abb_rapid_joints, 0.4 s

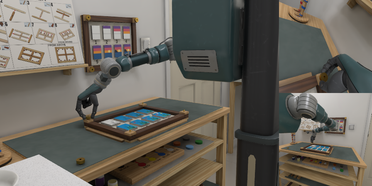R joints 77 23 -96 90 58 -47 34, 568 92 64, 0 0 -100, 71 71 0, 18, tips 14 31 124, 24 63 125, 6 64 125, -10 41 57, -21 41 52. Torso joints 701. Base. Camera -318 698 357, 68 -71 -19, -73 -69 -4
MoveAbsJ [76.6,22.5,-95.7,90.0,57.5,-46.8,33.6], vmax, fine, tool0;
g_MoveTo 17.7;
Set_thumb [14.2,30.9,124.0];
Set_index [23.8,63.4,125.2];
Set_middle [5.6,63.8,125.2];
Set_ring [-9.8,41.2,57.2];
Set_little [-21.5,40.5,51.9];
Set_torso [700.8];
Set_base [0.0,0.0,0.0];

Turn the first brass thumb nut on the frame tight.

MoveAbsJ [71.9,14.5,-91.3,91.4,35.7,-78.0,82.1], vmax, fine, tool0;
g_MoveTo 2.8;
Set_thumb [17.2,47.9,119.0];
Set_index [22.2,54.7,122.5];
Set_middle [6.2,56.4,122.5];
Set_ring [-10.5,41.9,56.6];
Set_little [-21.7,42.0,50.5];
Set_base [0.1,0.0,0.0];
